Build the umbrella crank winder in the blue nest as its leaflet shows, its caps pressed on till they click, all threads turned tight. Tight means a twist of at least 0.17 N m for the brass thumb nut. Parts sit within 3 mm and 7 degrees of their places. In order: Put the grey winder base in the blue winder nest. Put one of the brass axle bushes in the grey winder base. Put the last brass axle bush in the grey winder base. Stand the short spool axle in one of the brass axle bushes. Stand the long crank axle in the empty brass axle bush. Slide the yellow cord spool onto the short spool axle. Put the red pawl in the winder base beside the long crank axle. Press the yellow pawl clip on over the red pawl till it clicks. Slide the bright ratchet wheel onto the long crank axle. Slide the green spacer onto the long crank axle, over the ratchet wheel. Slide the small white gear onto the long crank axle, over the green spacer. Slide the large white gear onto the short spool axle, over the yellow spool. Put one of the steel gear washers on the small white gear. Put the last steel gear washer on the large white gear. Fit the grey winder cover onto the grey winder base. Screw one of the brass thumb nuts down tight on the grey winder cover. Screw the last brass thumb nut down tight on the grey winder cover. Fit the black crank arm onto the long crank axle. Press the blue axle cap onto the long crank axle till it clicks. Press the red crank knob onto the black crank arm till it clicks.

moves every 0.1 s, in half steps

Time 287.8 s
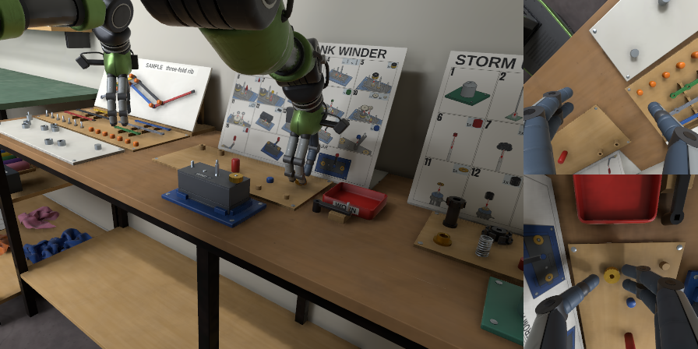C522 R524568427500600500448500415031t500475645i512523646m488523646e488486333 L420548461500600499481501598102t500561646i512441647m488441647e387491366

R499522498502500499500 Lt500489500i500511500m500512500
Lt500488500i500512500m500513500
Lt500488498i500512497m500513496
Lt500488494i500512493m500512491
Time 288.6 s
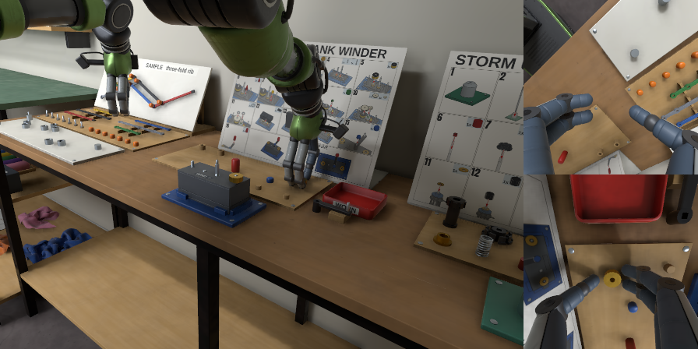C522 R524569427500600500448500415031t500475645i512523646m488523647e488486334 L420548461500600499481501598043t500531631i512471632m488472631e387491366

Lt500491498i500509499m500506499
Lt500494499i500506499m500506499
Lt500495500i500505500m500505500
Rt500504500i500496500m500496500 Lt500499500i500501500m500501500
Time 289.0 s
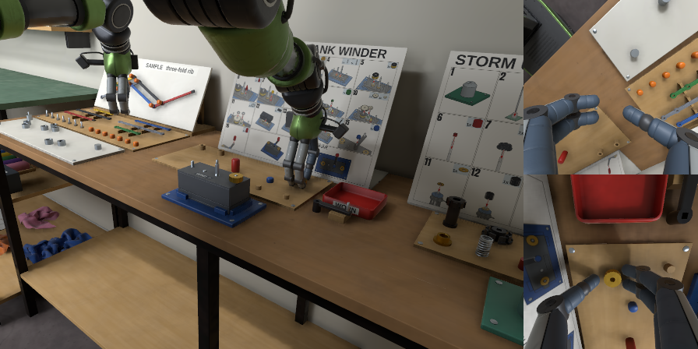C522 R524569427500600500448500415031t500476646i512524647m488524647e488486334 L420548461500600499481501598027t500523630i512478631m488479631e387491366

R498504496t500506500i500494500m500494500 Lt500492496i500506498m500505498
Lt500498499i500501499m500502499
Rt500506500i500494500m500494500 Lt500492496i500506498m500506498
Rt500506500i500494500m500494500 Lt500500501i500501501m500500501
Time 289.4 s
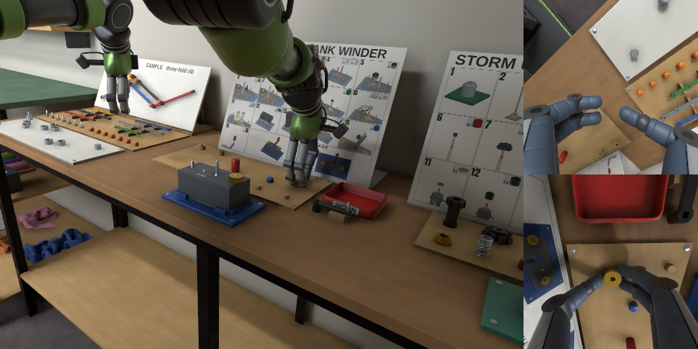C522 R524569427500600501448501415019t500481646i512518647m488518647e488486334 L420548461500600499481501598018t500518627i512482629m488483629e387491366

Rt500506500i500494500m500494500 Lt500495498i500505499m500504499
Ri500494500m500494500 Lt500503503i500498502m500498502
Rt500506497i500496498m500496498 Li500498501m500498501
Rt500512494i500492496m500493496
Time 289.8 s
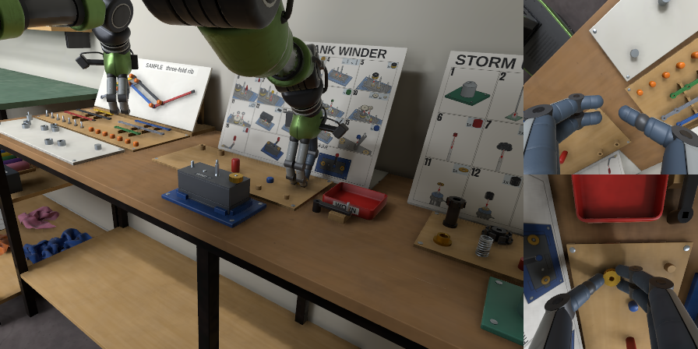C522 R524569427500600501448501415014t500483646i512515647m488514647e488486334 L420548461500600499481501598020t500519629i512482630m488482630e387491366

Rt500517492i500488495m500489495
R500502496
R500488496t500514494
R500472496500498500500
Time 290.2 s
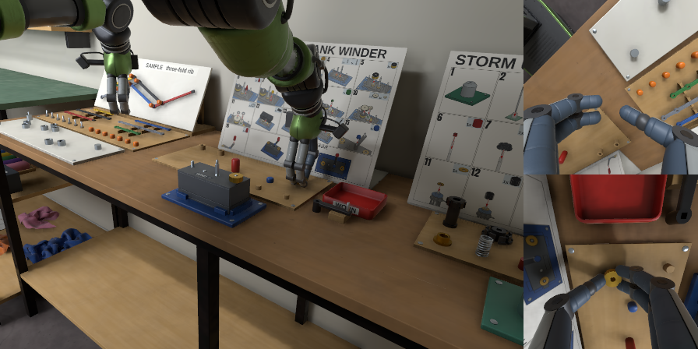C522 R524569427500600500448500415012t500485645i512515647m488515646e488486334 L420548461500600499481501598022t500520630i512481631m488481630e387491366

R497446497500492500500
R489426494500486500500
R459426487500480500500
R425444479500478500500
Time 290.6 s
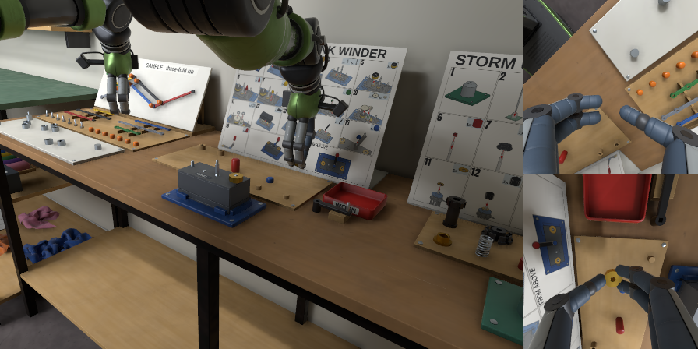C522 R520557425500600500456500410012t500486644i512515647m488515646e486488329 L420548461500600499481501598022t500520630i512481631m488481630e387491366

R396464472500476500500
R381478468500476500500
R375486465498476501500
R373490464498476501500
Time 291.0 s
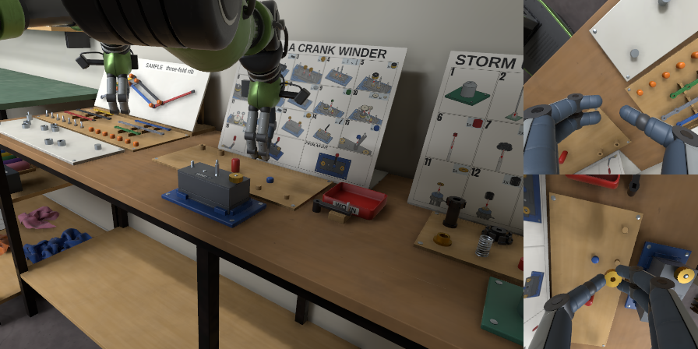C522 R499553420501600500469500405012t500486644i512515647m488515646e481490319 L420548461500600499481501598022t500520630i512481631m488481630e387491366

R373490464499476503500
R373490464501476502500
R378488466501476502500t500513495i500487494m500488495
R385490468501478502500
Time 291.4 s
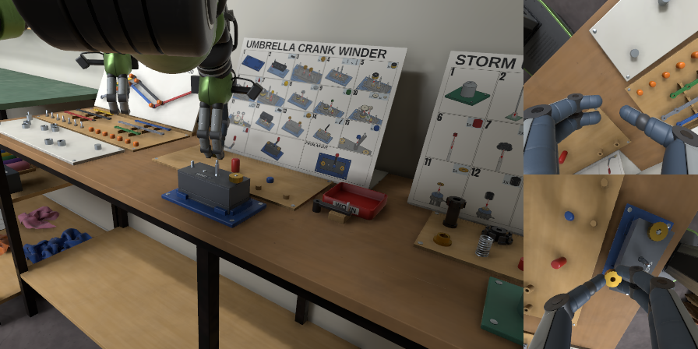C522 R477552414501600501483501401012t500485645i512515646m488514646e478491311 L420548461500600499481501598022t500520630i512481631m488481630e387491366

R409492472498482501500
R433494482499488503500
R462496488
hold
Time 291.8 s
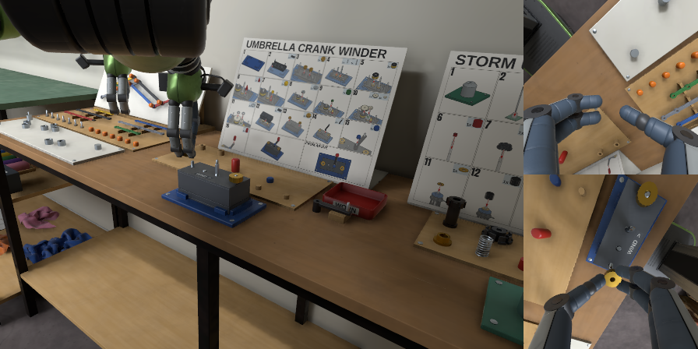C522 R466551412500600500490500401012t500485645i512515646m488514646e478491309 L420548461500600499481501598022t500520630i512481631m488481630e387491366

hold
hold
R511502500498500501500
R518506501497500499500
R517510499
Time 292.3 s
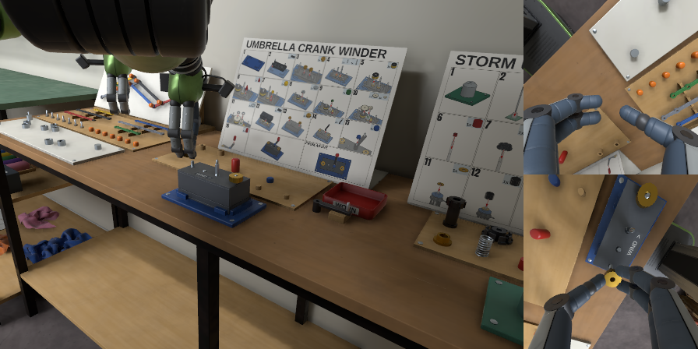C522 R468551412500600499490499401012t500485645i512515646m488514646e478491309 L420548461500600499481501598022t500520630i512481631m488481630e387491366

R510512498
R504514498
R501512497
R500508500
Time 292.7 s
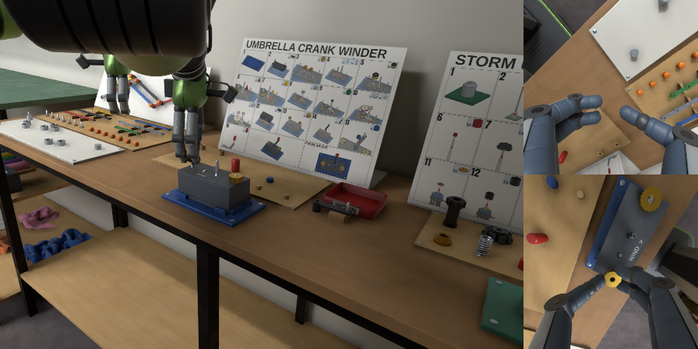C522 R469554412500600499490499401012t500485645i512515646m488514646e478491309 L420548461500600499481501598022t500520630i512481631m488481630e387491366

hold
hold
hold
R501504497
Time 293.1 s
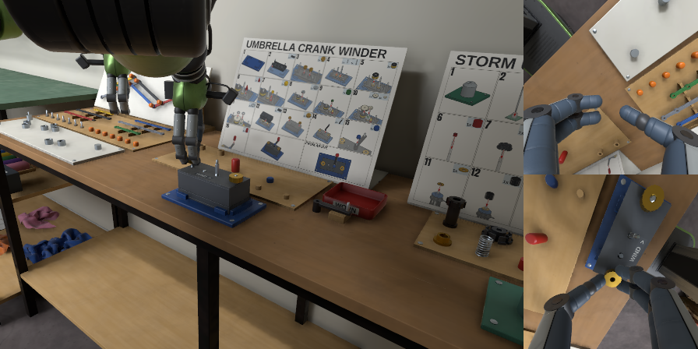C522 R469554412500600499490499401012t500485645i512515646m488514646e478491310 L420548461500600499481501598022t500520630i512481631m488481630e387491366

R501510497
hold
R499504498500506500500
R499500498500522500500
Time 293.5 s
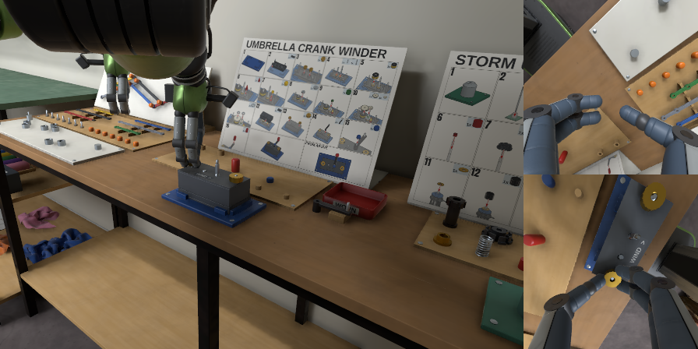C522 R469556412500600499488499401012t500485645i512515646m488514646e478491310 L420548461500600499481501598022t500520630i512481631m488481630e387491366

R499500498500544500500
R501500497500576500500
R502500499500602500500
R502500499500620500500
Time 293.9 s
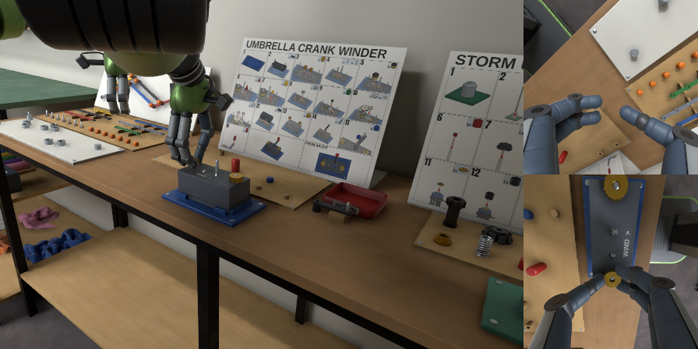C522 R469556411499600498445498417012t500485645i512514646m488514646e477491313 L420548461500600499481501598022t500520630i512481631m488481630e387491366

R504500498499626498500
R504500498499630498500
R503500497499630498500
R501500497499630498500
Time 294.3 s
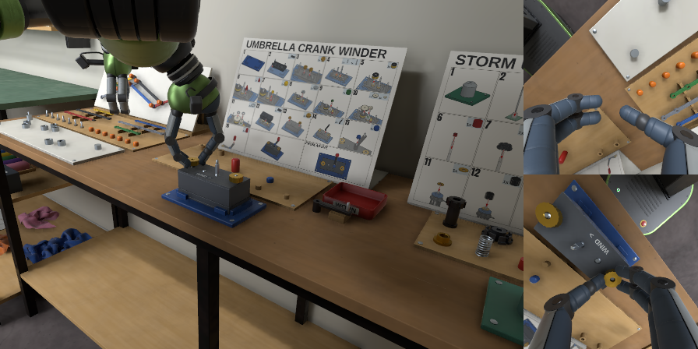C522 R470556411498600500402498479012t500485645i512514646m488514646e474489323 L420548461500600499481501598022t500520630i512481631m488481630e387491366

R501498497499622498500
R501498497499586498500
hold
L501498497
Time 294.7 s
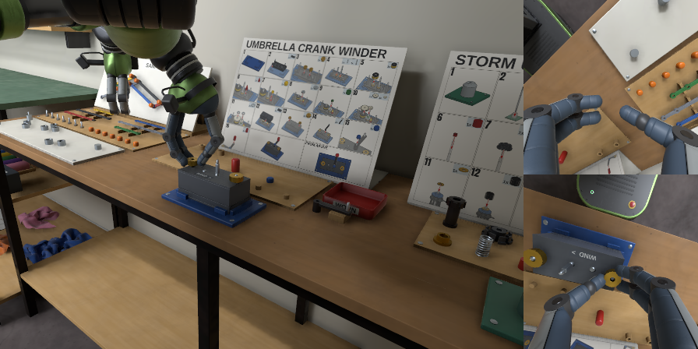C522 R470556411499600501403499526012t500485645i512515646m488514646e472487332 L420548461500600499481501598022t500520630i512481631m488481630e387491366

R501500497498504501500
hold
hold
R499500498499498498500t500510496i500491497m500492497
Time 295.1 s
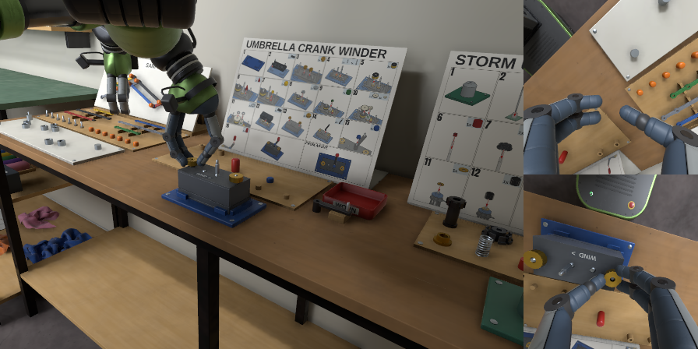C522 R470556411499600500404499527012t500485645i512515646m488514646e472487332 L420548461500600499481501598022t500520630i512481631m488481630e387491366

R498500496t500503499i500497499m500497499
R498500496501496497500t500499500i500501500m500501500
R498500496501488497500t500498500i500502500m500502500
R499500498500448500500t500497500i500503500m500503500
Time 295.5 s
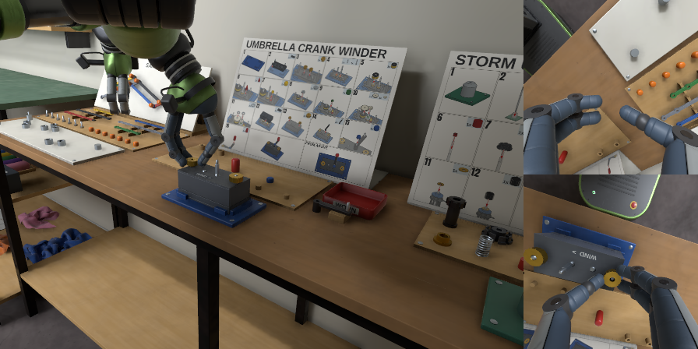C522 R469556411500600500402500522016t500483645i512517646m488516646e472487332 L420548461500600499481501598022t500520630i512481631m488481630e387491366

R499502498500404500500t500497500i500503500m500503500
R499500498500370500500m500503500
R499500498502358499500
R499498498502354499500t500499500
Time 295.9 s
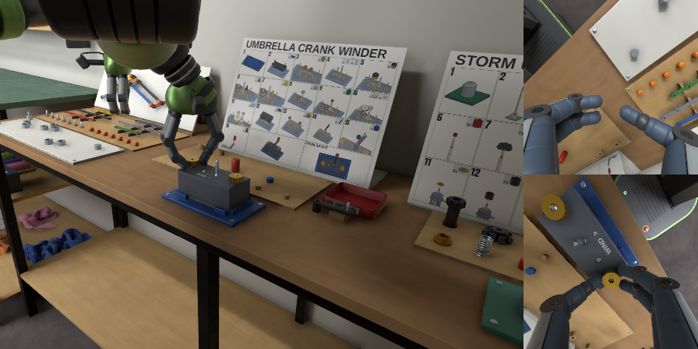C522 R469556411500600499414499449022t500480645i512519646m488519646e474490321 L420548461500600499481501598022t500520630i512481631m488481630e387491366

R502500499503356501500t500499500i500501500m500501500
R500498500503364501500t500499500m500501500
R500500500504374500500t500499500
R501498502504402500500
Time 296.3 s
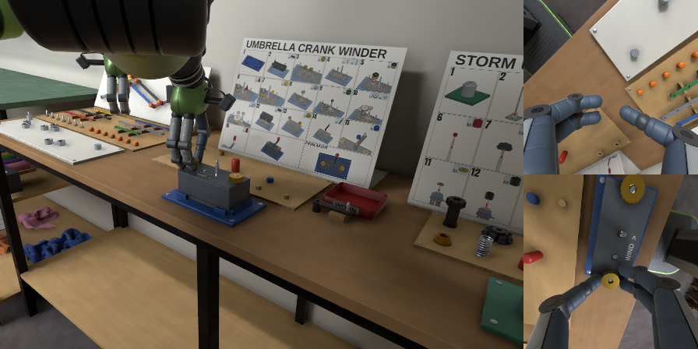C522 R469556411500600498477499403023t500479645i512520646m488520646e478491311 L420548461500600499481501598022t500520630i512481631m488481630e387491366

R501498502504442500500
hold
Rm500501500
Ri500501500
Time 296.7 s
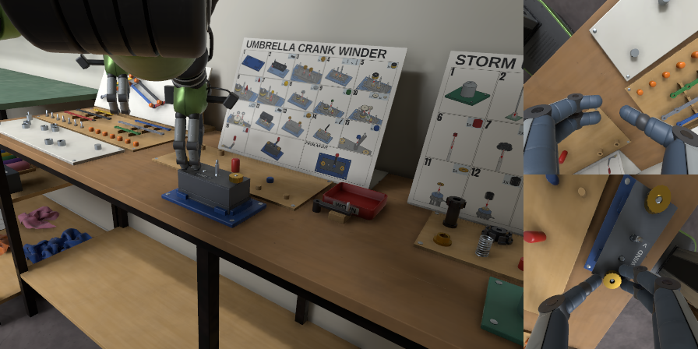C522 R469556411500600500494500400024t500479645i512520646m488520646e478491309 L420548461500600499481501598022t500520630i512481631m488481630e387491366

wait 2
R499500498501502502500t500507498i500494499m500494499
Rt500502500i500498500m500498500
R501500497500504500500t500503501i500496501m500496501
R501500497500514500500t500507497i500495498m500494498
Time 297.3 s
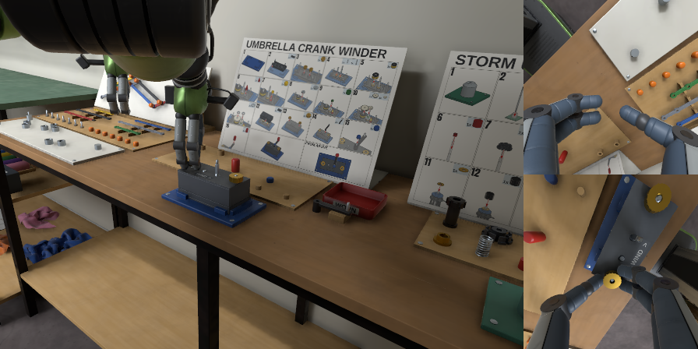C522 R469556411500600500493500400019t500481645i512518646m488518646e478491308 L420548461500600499481501598022t500520630i512481631m488481630e387491366

R501498497500530500500t500520491i500485494m500484494
R501500497500558500500t500525487i500481491m500480491
R501498497500588500500t500520491i500485494m500483493
R499498498500610500500t500517492i500487495m500484494
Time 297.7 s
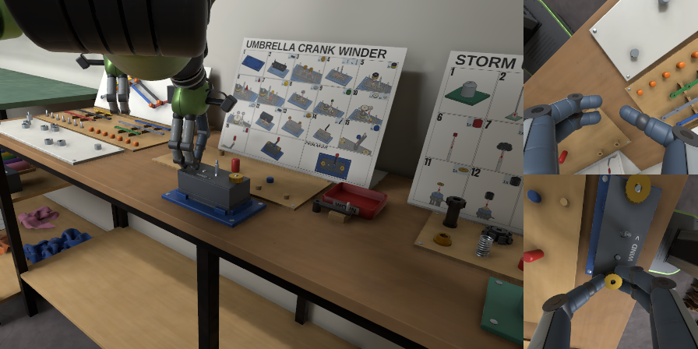C522 R469557411499600499463499407012t500486643i512514645m488515645e478491310 L420548461500600499481501598022t500520630i512481631m488481630e387491366

R501498497501624497500t500516493m500485494
R501498497501630497500t500514494i500489496m500487495
R499496498501632497500
R499496498499632498500
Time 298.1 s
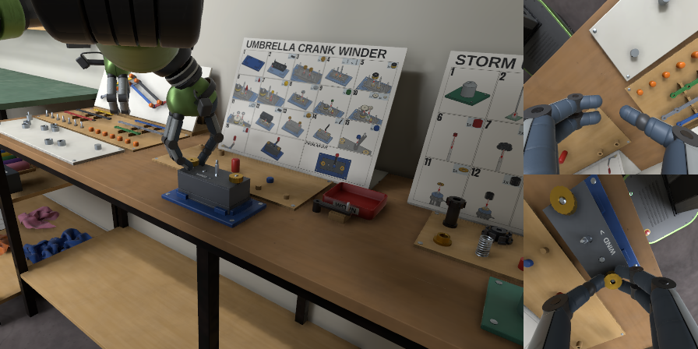C522 R470557411500600500409500458012t500485643i512514645m488515645e475490320 L420548461500600499481501598022t500520630i512481631m488481630e387491366

R499496498500632500500
R499496498499612498500
R499496498499570498500
R499496498
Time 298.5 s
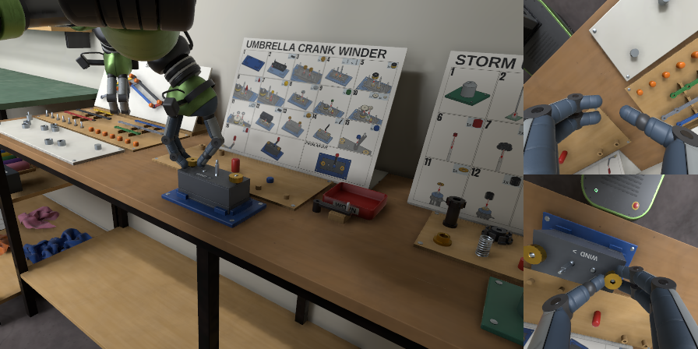C522 R470557411501600501403501523012t500485643i512514645m488515645e472487331 L420548461500600499481501598022t500520630i512481631m488481630e387491366

hold
Rt500514494
hold
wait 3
Rt500513495i500490497m500488496
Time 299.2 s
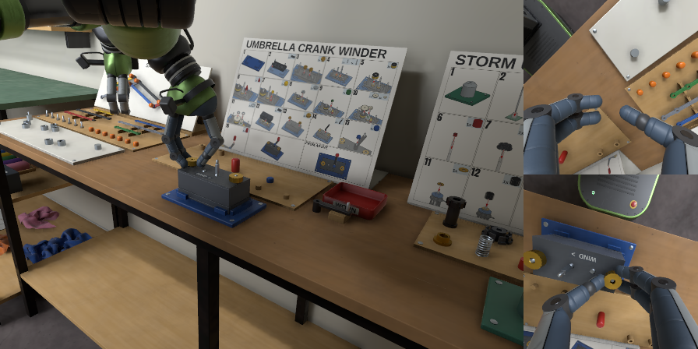C522 R470556411501600500404501526013t500485644i512514645m488515646e472487332 L420548461500600499481501598022t500520630i512481631m488481630e387491366

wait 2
R499496498t500508497i500494498m500494498
R499496498500498500500t500501500i500500499m500499500
Rt500499500i500502500m500502500
R499498498500488500500t500498500i500503500m500502500
R499498498500448500500t500499499
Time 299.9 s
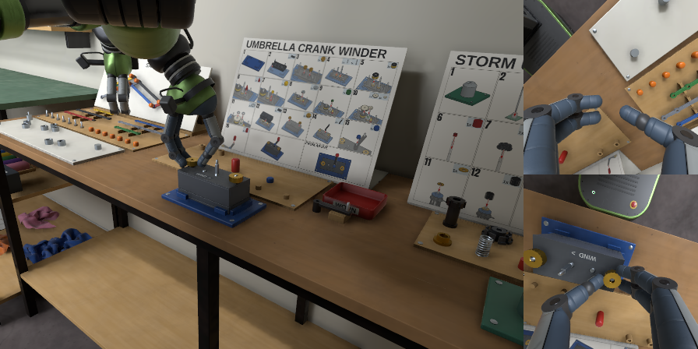C522 R469556411501600500403500524017t500482644i512516645m488517646e472487332 L420548461500600499481501598022t500520630i512481631m488481630e387491366

R499500498500404500500
R499500498500372500500
R502498499500358500500
R501498497502354499500
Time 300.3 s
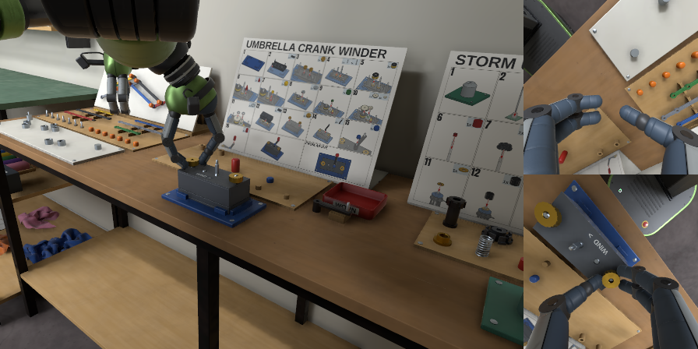C522 R469556411500600499409499459019t500481644i512517645m488517646e474490321 L420548461500600499481501598022t500520630i512481631m488481630e387491366

R501498497503356501500
R499498498503364501500t500502500
R500498500503374501500
R501498502504402500500
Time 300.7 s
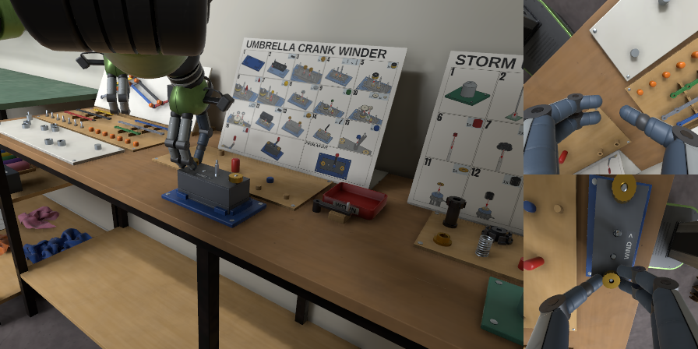C522 R469556411500600498469498405019t500482644i512517645m488517646e478491310 L420548461500600499481501598022t500520630i512481631m488481630e387491366

R501498502505442502500t500502499
hold
Rm500500499
hold
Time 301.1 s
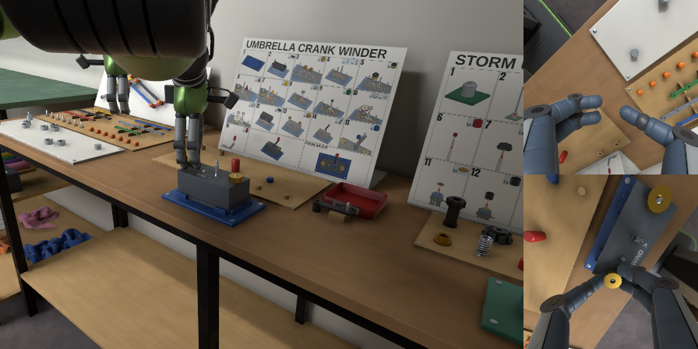C522 R469556411500600500494500400018t500483643i512517646m488518646e478491308 L420548461500600499481501598022t500520630i512481631m488481630e387491366

hold
R499500498500502500500t500500501i500499500m500498500
R498500496t500511496i500490497m500489497
R498500496500504500500t500522490i500482493m500481493
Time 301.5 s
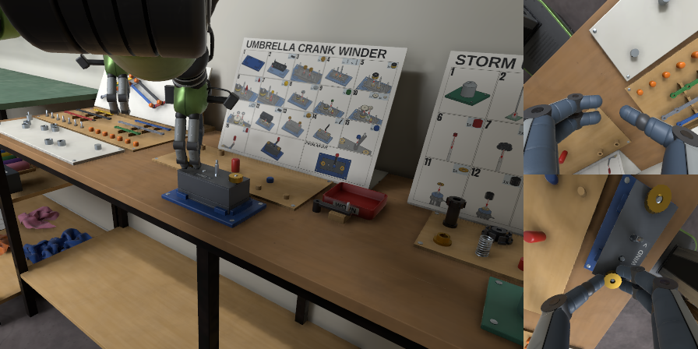C522 R469556411500600500493500400015t500484643i512515645m488517645e478491308 L420548461500600499481501598022t500520630i512481631m488481630e387491366

R498500496500508500500t500524487i500480491m500479491
R499498498500522500500t500522489i500483493m500481492
R499498498500542500500t500516493i500488496m500485495
R501500497500572500500t500514494i500489496m500486495
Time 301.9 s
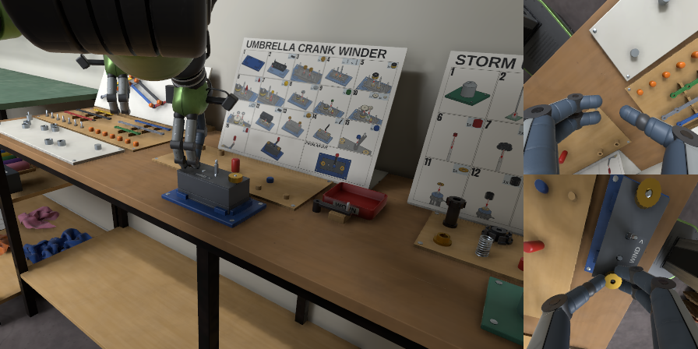C522 R469556411500600500477500403013t500486643i512514645m488517645e478491309 L420548461500600499481501598022t500520630i512481631m488481630e387491366

R501500497500600500500t500517492i500487495m500484494
R501500497499618498500t500519491i500485494m500482493
R501500497501628497500t500521490i500484493m500480492
R499498498501632497500m500481492
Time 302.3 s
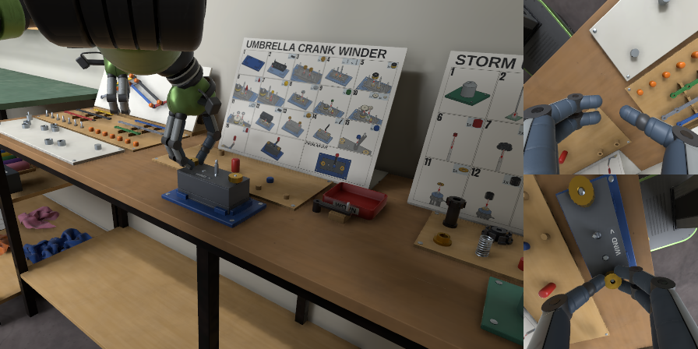C522 R469556411499600500420499440012t500486643i512513645m488515645e476490316 L420548461500600499481501598022t500520630i512481631m488481630e387491366

R499498498501632497500i500485494m500482493
R499498498499632498500t500520491m500483493
R499498498499628498500
R499498498499592498500t500519492i500486495m500484494
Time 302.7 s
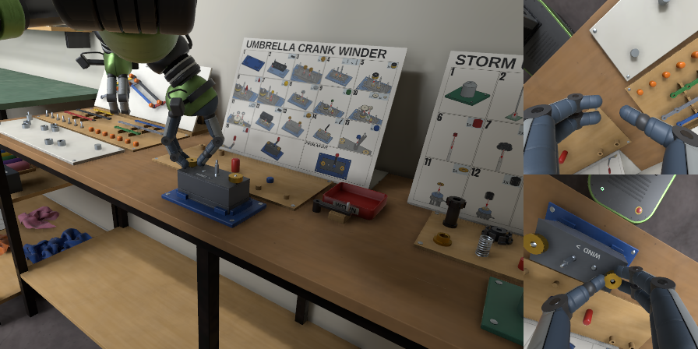C522 R469556411500600501401500513012t500486643i512513645m488515645e473488328 L420548461500600499481501598022t500520630i512481631m488481630e387491366

R500496500497550499500
hold
R499498498t500517492i500488495m500486494
Rt500515493i500489495m500487495
